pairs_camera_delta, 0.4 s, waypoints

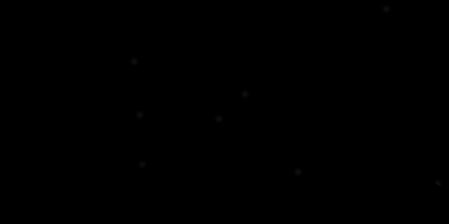R -126 -42 808, 50 28 82, 62 -78 -11, 0, tips 33 78 95, 29 110 122, 6 40 64, -10 38 59, -22 37 55. L -483 -239 742, -16 78 60, -83 23 -51, 96, tips 15 12 123, 21 -106 124, 4 -106 125, -13 -107 122, -28 -104 102. Base. Camera 1687, 16 -78 -60

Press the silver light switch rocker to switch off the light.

R: position x=-40 y=+11 z=-24 rotation rx=-0.1 ry=-0.1 rz=+0.1 thumb thumb_x=+0 thumb_y=+0 thumb_z=+0 index index_x=+1 index_y=+0 index_z=+0 middle middle_x=+0 middle_y=+1 middle_z=+1 ring ring_x=+0 ring_y=+0 ring_z=+0 little little_x=+0 little_y=-1 little_z=+0 | L: position x=+0 y=+0 z=+0 | base forward=+0 left=+0 turn_left=+0.0
